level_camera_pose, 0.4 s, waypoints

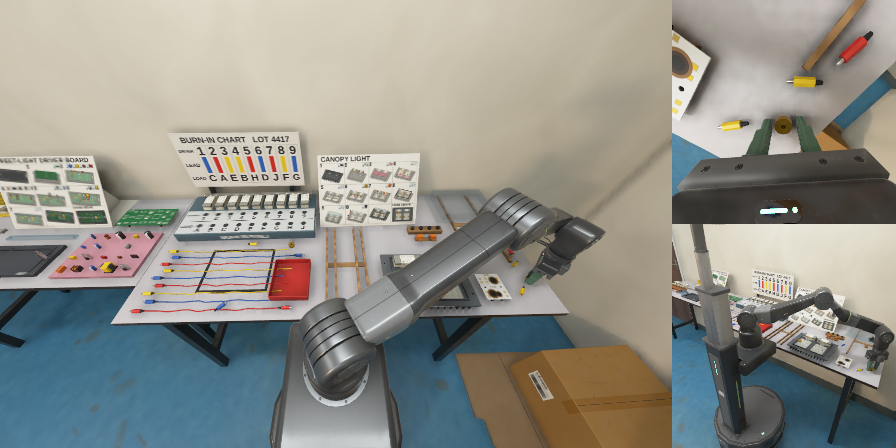R 687 693 426, 0 100 0, 71 0 70, 35. Base. Head 0 45. Camera 709, 0 71 71, 100 0 0
R672673356500600500571500570035 B500500500 E500500

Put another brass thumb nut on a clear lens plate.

R672673356500600500571500570015
